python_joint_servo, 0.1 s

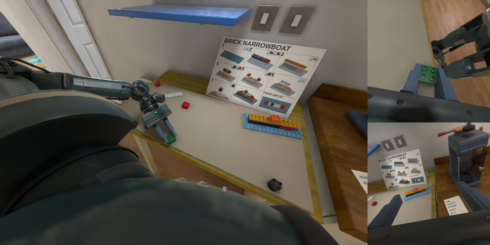R joints 49 76 17 138 -86 86 39, 346 -274 388, 87 33 -38, 34 -94 -5, 110. L joints 74 100 -97 122 -44 62 -95, 268 281 35, -6 -77 -63, -100 8 0, 30. Torso joints 354. Base. Head 41 47. Camera 89 53 422, 51 45 -73, 66 -75 0
right.servo_j([0.856, 1.320, 0.294, 2.413, -1.504, 1.502, 0.677])
right.gripper.move(0.110)
left.servo_j([1.283, 1.741, -1.687, 2.133, -0.777, 1.083, -1.660])
left.gripper.move(0.030)
torso.move(0.354)
base.move(0.000, 0.000, 0.000)
head.move(0.719, 0.818)

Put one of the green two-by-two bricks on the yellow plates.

right.servo_j([0.855, 1.318, 0.296, 2.413, -1.504, 1.504, 0.677])
left.servo_j([1.291, 1.748, -1.670, 2.140, -0.773, 1.098, -1.642])
left.gripper.move(0.000)
head.move(0.716, 0.818)
